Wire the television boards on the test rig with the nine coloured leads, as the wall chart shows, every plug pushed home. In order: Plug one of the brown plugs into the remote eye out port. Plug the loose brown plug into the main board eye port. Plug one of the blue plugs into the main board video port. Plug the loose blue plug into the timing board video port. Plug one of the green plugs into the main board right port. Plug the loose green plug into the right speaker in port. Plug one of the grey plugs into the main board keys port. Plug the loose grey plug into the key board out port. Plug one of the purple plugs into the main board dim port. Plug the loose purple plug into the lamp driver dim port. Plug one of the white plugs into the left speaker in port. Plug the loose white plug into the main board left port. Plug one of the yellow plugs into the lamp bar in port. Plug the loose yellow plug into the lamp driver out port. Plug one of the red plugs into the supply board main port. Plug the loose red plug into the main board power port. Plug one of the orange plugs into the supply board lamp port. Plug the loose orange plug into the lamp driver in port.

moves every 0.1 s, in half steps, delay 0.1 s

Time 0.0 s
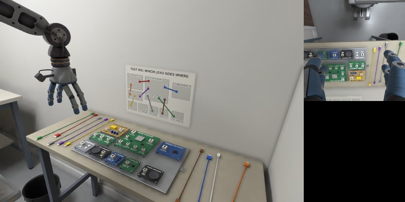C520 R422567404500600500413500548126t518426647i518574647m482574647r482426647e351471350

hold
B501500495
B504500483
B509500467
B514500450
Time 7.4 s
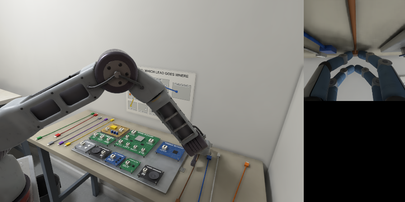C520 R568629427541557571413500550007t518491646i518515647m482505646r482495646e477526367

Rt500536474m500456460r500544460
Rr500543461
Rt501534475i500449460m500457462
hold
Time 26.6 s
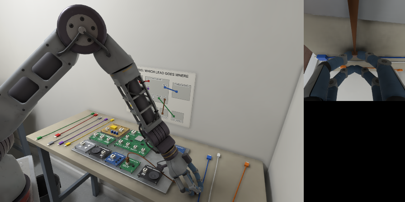C520 R545630365560576477537500593006t518490646i518512646m482505645r482495645e458501366

Rt500531480i500457469m500461469r500539469
Rt501534476i500453463m500458463r500542463
Rm500492495r500508495
Rm500512501r500488501
Rt500534477i500453464
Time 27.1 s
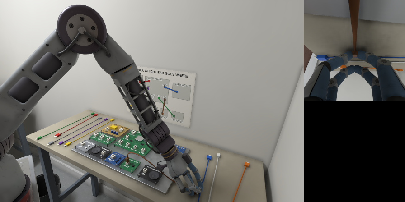C520 R545630365560576477537500593006t519491646i518512646m482505645r482495645e458501366

Rm500514502r500486502
Rm500514502r500487502
hold
hold
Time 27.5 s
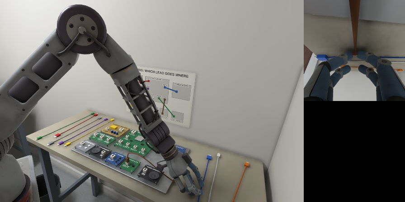C520 R545630365560576477537500593006t519491646i518513646m482518646r482481646e458501366

hold
hold
hold
R496484504503498500500
R488462508509498498500
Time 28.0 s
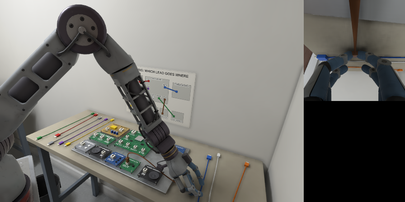C520 R545630365560576477537500593006t519491646i518513646m482524647r482476647e458501366

R480432513516498494500
R470416517521496494500
R451394526531494496500
R432386535538494500500
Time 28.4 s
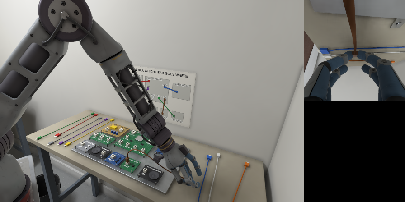C520 R541618368563576485535490593006t519491646i518513646m482524647r482476647e449493363

R413386545544492503500
R406398549545492507500
R400410548545490513500
R403420551545488516500
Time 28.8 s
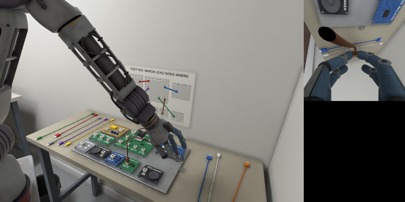C520 R525596377562578510531465588006t519491646i518513646m482524647r482476647e423478355

R407432558547486525500
R414444569547484533500
R432472576537482552500
R450498581524478568500
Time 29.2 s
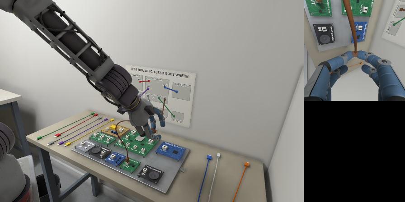C520 R506582389547579539531443576006t519491646i518513646m482524647r482476647e404472350

R474532584510478578500
R490554583497478582500
R502580579487478577500
R507596570483480570500
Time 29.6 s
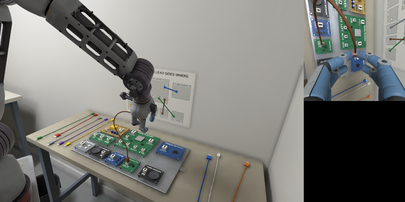C520 R497586406499587550546456577006t519491646i518513646m482524647r482476647e422477355

R506606554482484557500
R506610538482488549500
R505600523487492533500
R505586512491496522500
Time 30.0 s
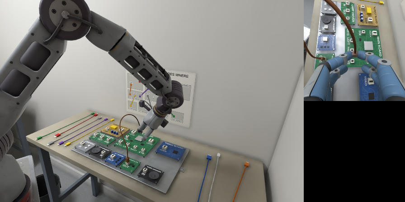C520 R497606417458583536549487586006t519491646i518513646m482524647r482476647e452496369

R503560503495500513500
R501540501495500507500
R500518500
R501506501500500500500
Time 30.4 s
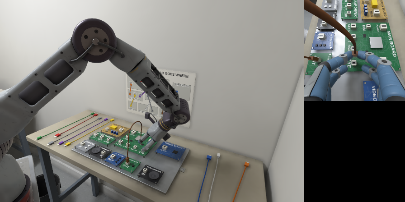C520 R497619418447579531548498588006t519491646i518513646m482524647r482476647e462508374

hold
hold
hold
R503502497497500497500
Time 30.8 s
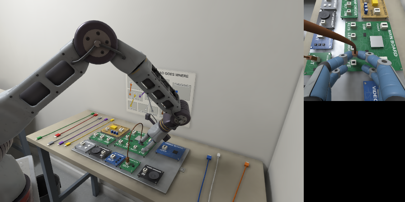C520 R497620418447579531548498588006t519491646i518513646m482524647r482476647e463508374

R505504493496502493500
R506504492495502491500
R509504492495502491500
R507504493495500491500
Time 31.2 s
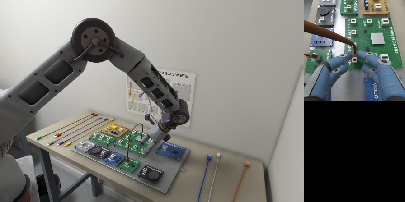C520 R499621417451582529549498587006t519491646i518513646m482524647r482476647e462507374

R506504495496500493500
R503506497497500494500
R501508499
R500508500
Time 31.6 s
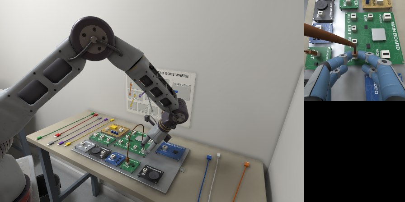C520 R500622416455585527549498587006t519491646i518513646m482524647r482476647e461506374

R500508500
R500508500497500494500
R500506500493500490500
R500506500491500484500
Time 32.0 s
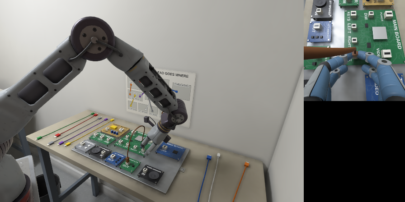C520 R500624416457586527549497587006t519491646i518513646m482524647r482476647e461506374

R501508499489500483500
R501510499489500483500
R501514499489502483500
R499514499488502481500
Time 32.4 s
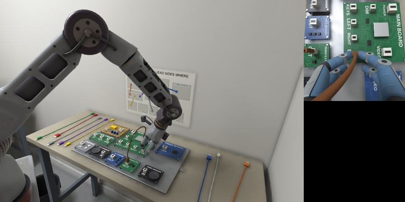C520 R500624416466592521549498587006t519491645i518513646m482524647r482476647e457503375

R499514499488500481500
R497514500
R499518499
R499518499497500497500
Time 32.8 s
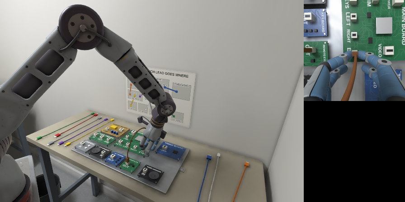C520 R500625415475595516549498587006t519491645i518513646m482524647r482476647e453500377

R500520500
hold
R500518500
R499510499
R499502499
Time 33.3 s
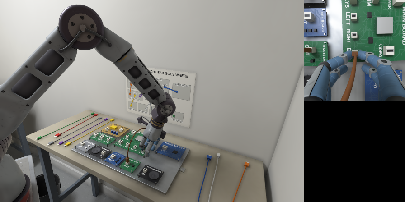C520 R500625415475596516549498587005t519491645i518513645m482524647r482476647e453500377

R499500499
hold
hold
Rt500518491i500472486
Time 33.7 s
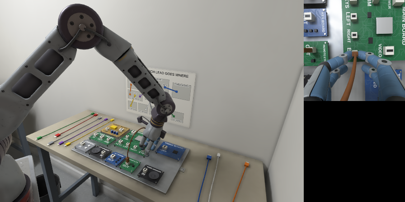C520 R500625415476596516549498587006t519491645i518513646m482524647r482476647e452499377

Rt501500500i500499500
R500502500500500500500t500499500i500500501
Ri500500499m500501500r500499500
Rt499500499i500500499m500502500r500498500
Rt500499499i500500499m500503500r500497500
Rm500502500r500498500
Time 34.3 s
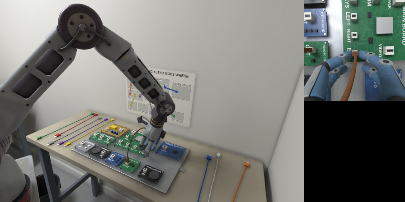C520 R500625415476596516549498587011t519488645i518516646m482526647r482475647e452499377

Rt500499500m500501500r500499500
R503490497m500499500r500501500
R507472493m500497500r500503500
R515446489
R522424485m500497500r500503500
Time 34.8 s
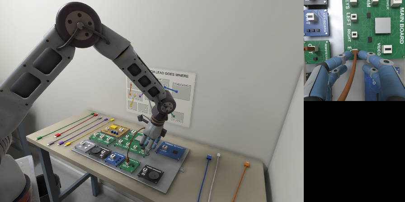C520 R501621415476596516549498587013t519487645i518516646m482525647r482475647e452499376

R529398484500500497500t500497501i500502500m500497500r500503500
R535374482499498490500t500494501i500503500m500496500r500504500
R535356484497492476500m500496500
R534348490493486454500
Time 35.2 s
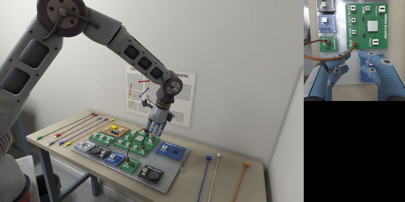C520 R507600411481597515548496588018t519484646i518517646m482522647r482479647e445492371

R538364500489476434500i500502501
R551400505482466421500t499499500
R562448508476460421500i500501500
R565488508473462427500
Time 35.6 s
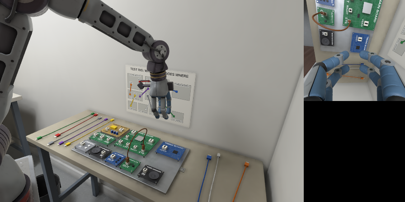C520 R518575411524597507527487595022t519481646i518519647m482520647r482480647e426480366

R565518511474464437500
R562536511481462450500
R563544510487458460500
R573552506496448466500
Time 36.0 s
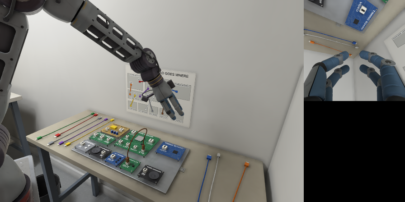C520 R531577413559581505497496600022t518481646i518519646m482520647r482480647e423479367

R583562505503438473500
R586566502504438478500
R584560499505444476500
R582554498505448473500
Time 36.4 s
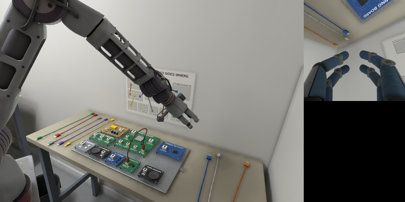C520 R548588415566569530458500591023t518481646i518519646m482520647r482480647e435485367

R582556495508450476500
R577566497511448485500
R570574496510448493500
R564578496509450498500
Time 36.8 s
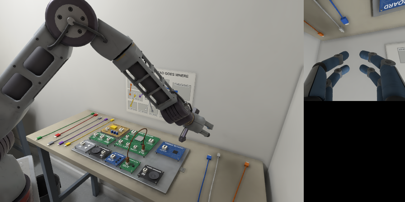C520 R563599415559557557429503571023t518481646i518519646m482520647r482480647e454497364

R553578495504458502500
R541572497501466504500
R526554498500476503500
R518540499500484503500
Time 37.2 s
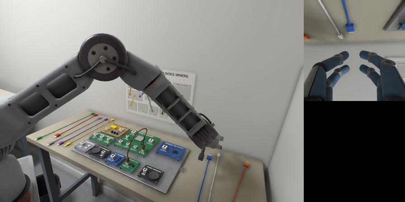C520 R572613415540557572413501549023t518481646i518519646m482520647r482480647e472516360

R510520499
hold
hold
R500500500
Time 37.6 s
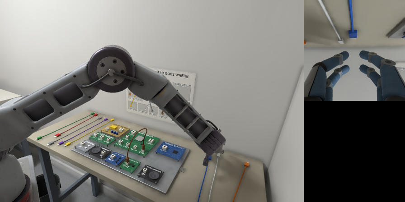C520 R574617415536557574410500544023t518481646i518519646m482520647r482480647e477523359

hold
R500506500499500501500t500496500i500503500m500503500r500497500
R499516499496500501500i500504500
R499528496493498504500
R497534494490498504500
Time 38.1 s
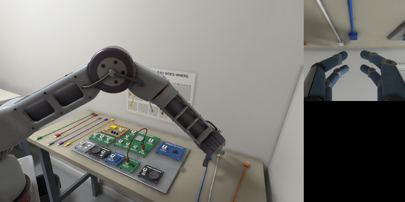C520 R574619415536559573410500544029t518477646i518522646m482522647r482478647e477523359

R500538494491500505500
R499538496494500503500
R500536497496500501500
R499524499
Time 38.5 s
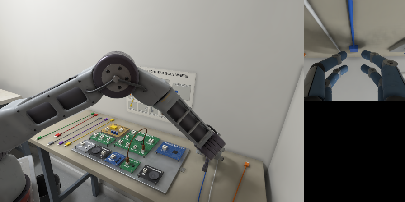C520 R573627414534563570410500544030t518477646i518523646m482522647r482477647e479526360

R499514501
R500506500
hold
hold
R501504501500500503500t500503500i500498501m500496500r500504500
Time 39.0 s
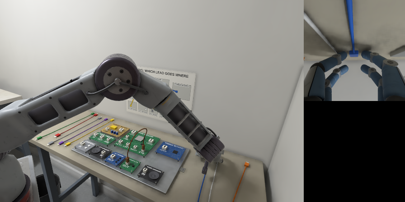C520 R573629414534564569410500544030t518477646i518523646m482522647r482477647e480528360

R501504501501500504500t500506500i500494501m500494500r500506500
Rt500509501i500491501
Rt501505500i500493500m500494500r500506500
R501504501t501505500i500493500m500494500r500506500
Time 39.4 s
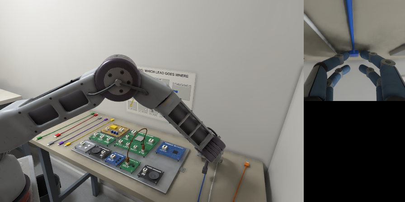C520 R573629414533564570410498544020t518483647i518519647m482517647r482483647e480529360

Ri500497499m500498499r500502499
Rt500515494i500479491m500482491r500518491
Rt500526486i500463479m500468480r500532480
Rt500529483i500460475m500466478r500534478
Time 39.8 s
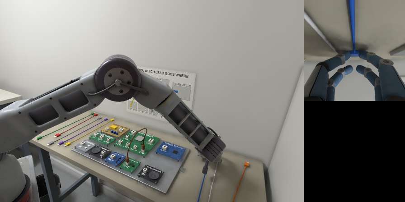C520 R574629414533564570410499544015t518485647i518516647m482507643r482493643e480529360

Rt501526485i500463478m500475484r500525484
Rt501526486m500475485r500525485
Ri500462478m500474484r500526484
Rt500527485i500461476m500473483
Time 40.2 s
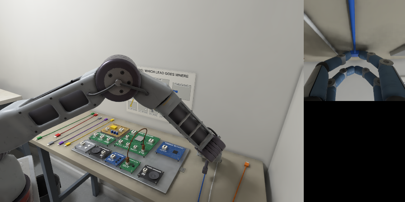C520 R574629414533564570410499544013t518487646i518516646m482505642r482495642e480529360

hold
Rt500526486i500462478
Rm500474484
Rm500475484r500525484
Rt500534479i500453466m500465473r500535473
R500504500t500535477i500451463m500463470r500537471
Rt500536476i500450462m500463469r500537470
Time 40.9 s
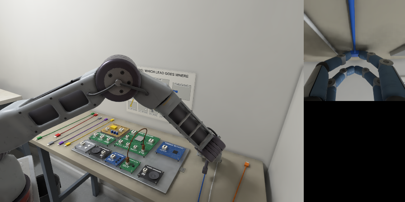C520 R574629414533564570410498544013t518487646i518516646m482505642r482495642e480529360

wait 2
Rm500486491r500499501
Rm500481488r500484504
Rr500484504
Rm500485489r500487502
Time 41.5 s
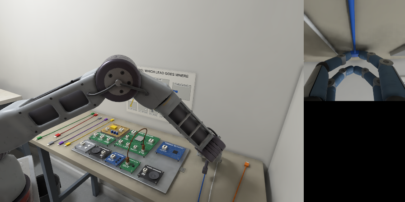C520 R574629414533564570410498544013t518487646i518516646m482500639r482489645e480529360

Rm500491491
Rm500495492
Rm500497493r500498500
R500504500
